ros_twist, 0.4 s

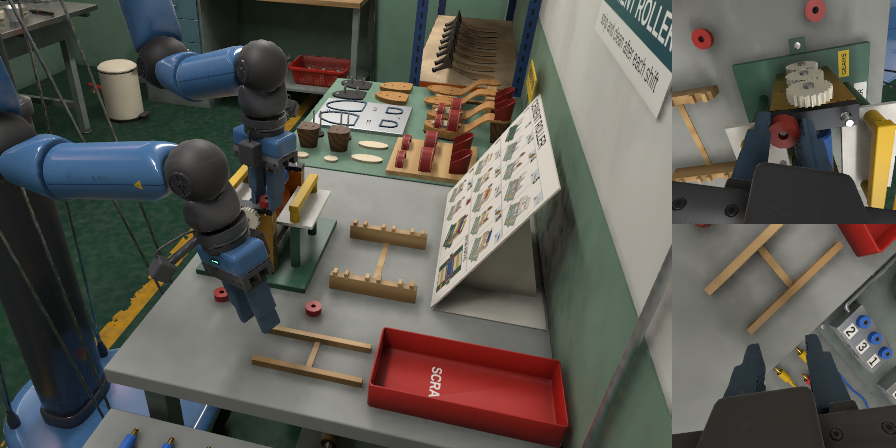R 520 -260 954, 29 0 -96, 83 -50 25, 39. L 455 -35 1006, 0 0 -100, -94 35 0, 26. Base. Camera 745 -787 1467, -18 82 -54, 97 24 3

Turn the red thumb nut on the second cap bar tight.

right_twist: {linear: {x: 0.000, y: 0.000, z: 0.000}, angular: {x: 0.00, y: 0.00, z: 0.00}}
right_gripper: {position: 0.039}
left_twist: {linear: {x: -0.002, y: 0.001, z: 0.000}, angular: {x: 0.00, y: 0.00, z: 0.27}}
left_gripper: {position: 0.010}
cmd_vel: {linear: {x: 0.000, y: 0.000}, angular: {z: 0.000}}
